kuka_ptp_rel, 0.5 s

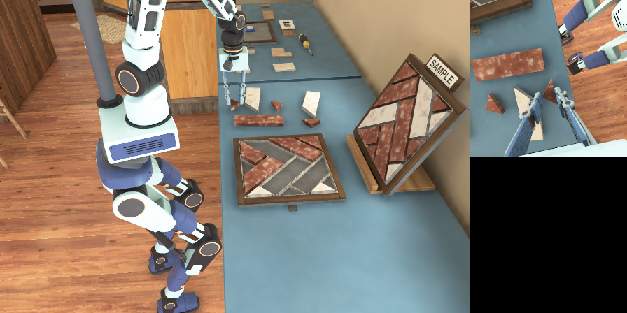R joints -132 -15 -116 135 -22 40 138, 344 61 911, 0 0 -100, -96 28 0, 31. Torso joints 321. Base. Camera -28 -1061 1609, 24 74 -63, 94 -33 -3

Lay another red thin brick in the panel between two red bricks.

PTP_REL {A1 26.66, A2 7.37, A3 4.88, A4 -2.31, A5 10.86, A6 5.16, A7 -30.29}
GRIP(21.0)
